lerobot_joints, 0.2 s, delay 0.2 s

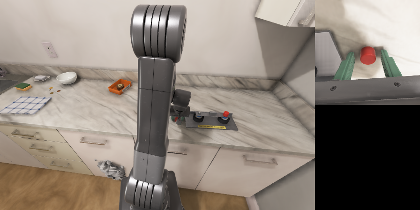R joints 21 28 110 6 25 -15, 434 -205 17, 30 -7 -95, 21 98 0, 48. Torso joints 466. Base. Camera -85 -12 600, 75 -10 -66, -13 -99 0
{"j1.pos": 21.4, "j2.pos": 27.6, "j3.pos": 110.1, "j4.pos": 6.4, "j5.pos": 24.8, "j6.pos": -14.6, "grip.pos": 43, "t1.pos": 465.7, "forward.pos": 0.0, "left.pos": 0.0, "turn_left.pos": 0.0}

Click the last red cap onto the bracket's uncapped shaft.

{"j1.pos": 21.4, "j2.pos": 27.8, "j3.pos": 110.2, "j4.pos": 6.5, "j5.pos": 24.6, "j6.pos": -14.7, "grip.pos": 7, "t1.pos": 465.7, "forward.pos": -0.1, "left.pos": -0.2, "turn_left.pos": 0.0}
